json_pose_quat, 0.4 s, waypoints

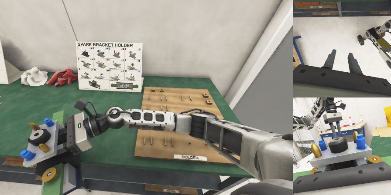R 357 191 958, -14 99 -1, 99 14 -1, 53. L 292 436 978, -1 0 -100, -62 -79 1, 36. Base. Head -20 40. Camera 122 -28 1254, 72 -26 -65, -34 -94 0
{"right": {"position": [0.357, 0.191, 0.958], "rotation": [0.533, -0.468, -0.534, -0.461], "gripper": 0.053}, "left": {"position": [0.292, 0.436, 0.978], "rotation": [0.002, 0.945, -0.326, -0.005], "gripper": 0.036}, "base": [0.000, 0.000, 0.000], "head": [-0.350, 0.701]}

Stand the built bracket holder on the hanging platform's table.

{"right": {"position": [0.326, 0.263, 0.970], "rotation": [0.577, -0.410, -0.576, -0.408], "gripper": 0.043}, "left": {"position": [0.290, 0.435, 0.979], "rotation": [0.001, 0.945, -0.326, -0.004]}}
